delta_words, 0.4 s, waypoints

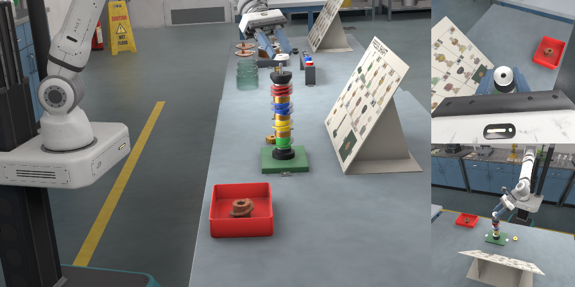R 141 307 1529, 37 64 -67, -88 0 -48, 39. Camera 1383, -2 33 94, 100 7 0

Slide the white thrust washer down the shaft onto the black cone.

R left 1 down 4 tipaway 0 close 12
